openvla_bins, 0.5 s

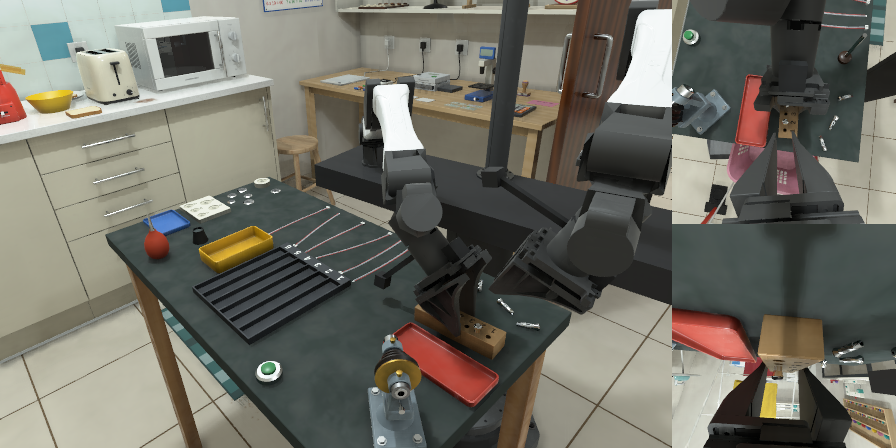R 198 156 716, 58 80 -16, 69 -38 61, 40. L 226 81 628, -28 70 66, 57 -43 70, 21. Camera 1311, -5 -88 -47

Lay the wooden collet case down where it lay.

128 128 128 128 128 128 206 128 128 128 128 128 128 69
